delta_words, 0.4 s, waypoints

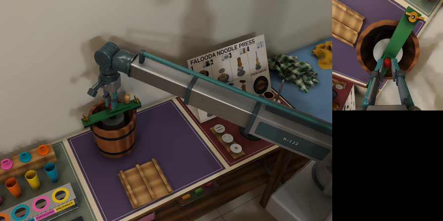R -201 991 956, -4 100 -6, -85 0 52, 16. Base. Camera 1234, 1 73 68, 100 -1 0

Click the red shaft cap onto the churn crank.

R down 4 close 16 B500500500
